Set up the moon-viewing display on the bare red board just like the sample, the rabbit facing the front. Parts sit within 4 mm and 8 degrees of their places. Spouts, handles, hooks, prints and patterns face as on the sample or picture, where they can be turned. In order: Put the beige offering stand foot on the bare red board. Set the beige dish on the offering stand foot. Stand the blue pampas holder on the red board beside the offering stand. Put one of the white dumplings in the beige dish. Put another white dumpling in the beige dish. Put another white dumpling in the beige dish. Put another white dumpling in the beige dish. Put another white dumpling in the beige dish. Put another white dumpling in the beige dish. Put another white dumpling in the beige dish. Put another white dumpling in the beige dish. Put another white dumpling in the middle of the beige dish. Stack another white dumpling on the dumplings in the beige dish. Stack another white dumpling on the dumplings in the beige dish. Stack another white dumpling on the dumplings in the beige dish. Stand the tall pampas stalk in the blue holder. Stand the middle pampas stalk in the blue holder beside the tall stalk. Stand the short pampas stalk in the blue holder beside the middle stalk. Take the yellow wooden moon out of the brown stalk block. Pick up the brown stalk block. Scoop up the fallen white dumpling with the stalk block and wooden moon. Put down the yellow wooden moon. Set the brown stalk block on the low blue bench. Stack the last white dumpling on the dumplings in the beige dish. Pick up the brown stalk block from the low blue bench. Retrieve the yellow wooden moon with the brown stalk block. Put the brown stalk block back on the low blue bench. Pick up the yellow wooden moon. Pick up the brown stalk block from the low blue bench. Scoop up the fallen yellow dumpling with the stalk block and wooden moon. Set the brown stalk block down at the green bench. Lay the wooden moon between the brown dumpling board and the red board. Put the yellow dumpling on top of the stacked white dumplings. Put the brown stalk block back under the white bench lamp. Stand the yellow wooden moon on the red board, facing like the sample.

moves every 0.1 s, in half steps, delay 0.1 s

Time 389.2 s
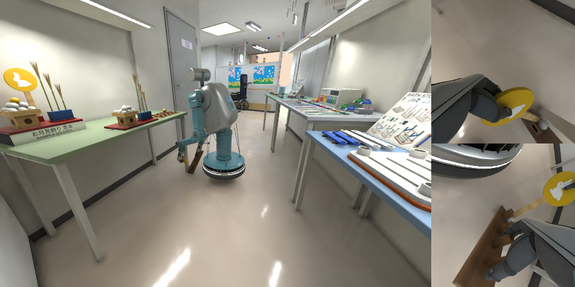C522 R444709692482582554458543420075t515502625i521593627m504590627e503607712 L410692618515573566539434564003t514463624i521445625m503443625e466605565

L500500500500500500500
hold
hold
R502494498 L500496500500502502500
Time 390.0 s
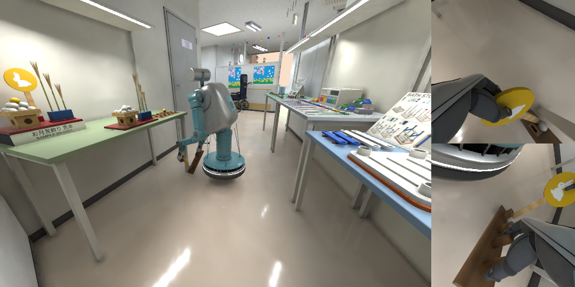C522 R445707692482582554457543420075t515502625i521593627m504590627e505606713 L410690618515574566543435563003t514463624i521445625m503443625e467604564

R511482496497504504500 L502478502500512508500
R509484496497504504500 L502478502500512508500
R509484494499502504500 L502478502500512508500
R509482496499502504500 L502478502500510508500
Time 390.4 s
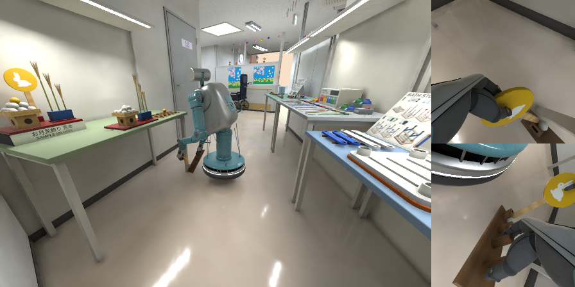C522 R447704691481582554454541421075t515502625i521593627m504590627e510606714 L411686618516575564552438559003t514463624i521445625m503443625e469603561

R511482496499502504500 L502478502500510508500
R511482498499504504500 L502478502500512508500
R511482496 L502478502500512508500e500492480
R509482496497502504500 L502478502500512508500e498492479
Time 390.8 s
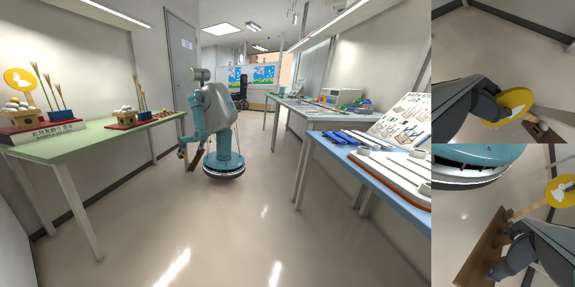C522 R449700690480582554452540422075t515502625i521593627m504590627e514605714 L411681619517576563561442554003t514463624i521445625m503443625e470602558

R509484496497502504500 L502478502500512508500
R511484496499502504500 L502478502500510508500m501508496
R511484496499502504500 L502480500500510508500
R509486496499502504500e511494504 L502482500501510506500
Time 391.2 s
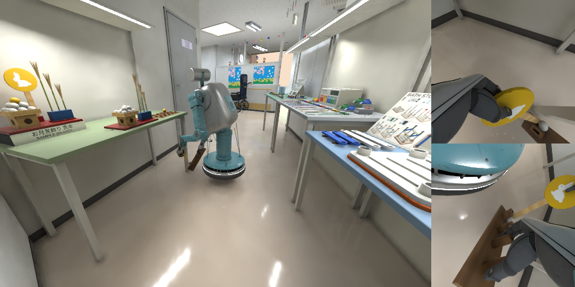C522 R451697689480582554450539423075t515502625i521593627m504590627e518604714 L411676619517577561569446549003t514463624i521445625m503443625e470600554

R505488497e507496505 L500486502501508504500
R502494498498502502500
hold
hold
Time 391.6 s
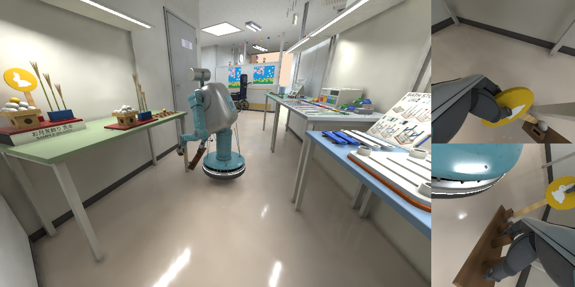C522 R452695689480581554449538423075t515502625i521593627m504590627e520603715 L412674619518578561573448545003t514463624i521445625m504444625e470599552

hold
hold
L500500500502498502500
L502500500
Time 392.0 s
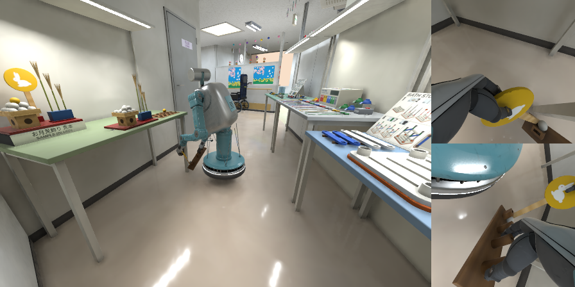C522 R452695689480582554448538423075t515502625i521593627m504590627e520603715 L411674619518577561573448545003t514463624i521445625m504444625e470599552

L502500500504498503500
hold
L502500500502500502500
hold
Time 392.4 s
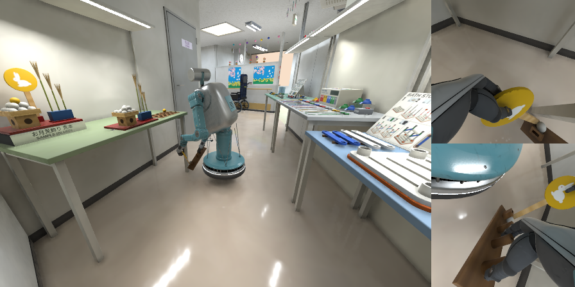C522 R452695689480582554448538423075t515502625i521593627m504590627e520603715 L412674619515577562573449545003t514463624i521445625m504444625e472599552

hold
hold
B497499500
B488495500
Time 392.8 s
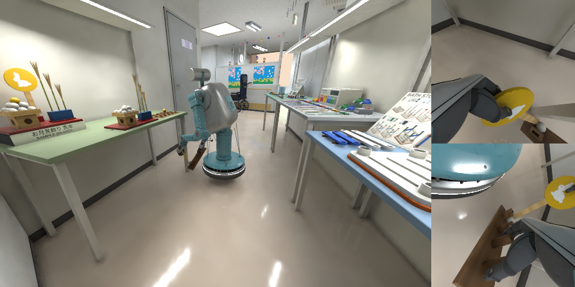C522 R452695689480582554448538423075t515502625i521593627m504590627e520603715 L412674619515577562574449545003t514463624i521445625m504444625e472599552

L500498500 B475490500
B462485500
B453481500
R500498498 B447478500
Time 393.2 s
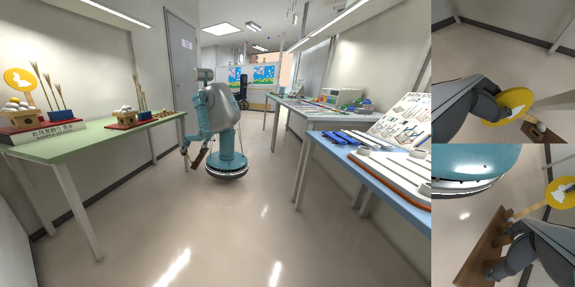C522 R463695689480582554448538423075t515502625i521593627m504590627e531603715 L422674620515577562574449545003t514463624i521445625m504444625e483599553

B444477500
B445478500
B449480500
B456482500
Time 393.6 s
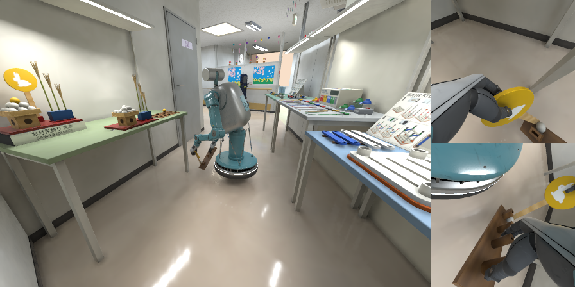C522 R489695690480582554448538423075t515502625i521593627m504590627e557603716 L448674621515577562574449545003t514463624i521445625m504444625e509599554

B466486500
B478491500
hold
hold
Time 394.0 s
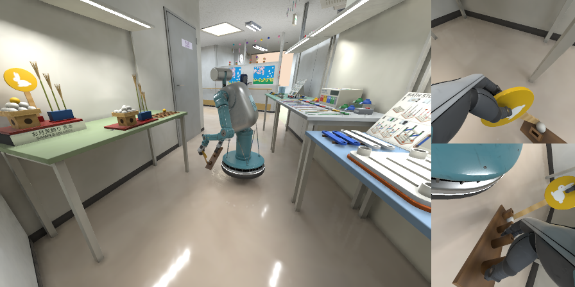C522 R506695691480582554448538423075t515502625i521593627m504590627e574603717 L465674622515577562574450545003t514463624i521445625m504444625e526599555

hold
hold
hold
hold
